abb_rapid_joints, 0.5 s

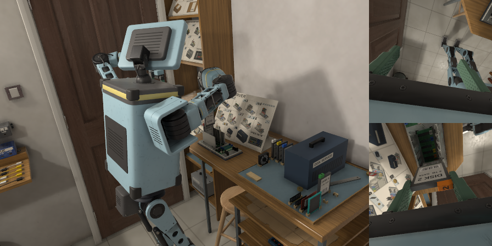R joints 110 -8 -97 65 -78 87 -14, 456 107 221, 0 0 -100, -100 7 0, 69. L joints 13 118 11 119 121 -88 31, 312 410 348, 0 0 -100, 0 -100 0, 110. Torso joints 507. Base. Camera -476 -1078 791, 50 78 -39, 81 -57 -12
T_ROB_R: MoveAbsJ [109.9,-7.9,-97.0,65.3,-77.6,86.6,-13.6], vmax, fine, tool0;
T_ROB_R: g_MoveTo 69.4;
T_ROB_L: MoveAbsJ [13.4,117.6,10.9,119.2,120.8,-88.3,30.6], vmax, fine, tool0;
T_ROB_L: g_MoveTo 110.0;
Set_torso [507.2];
Set_base [0.0,0.0,0.0];

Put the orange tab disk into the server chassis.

T_ROB_R: MoveAbsJ [107.8,-7.9,-98.4,65.7,-78.9,84.7,-13.3], vmax, fine, tool0;
T_ROB_R: g_MoveTo 59.7;
Set_base [0.0,0.1,0.0];
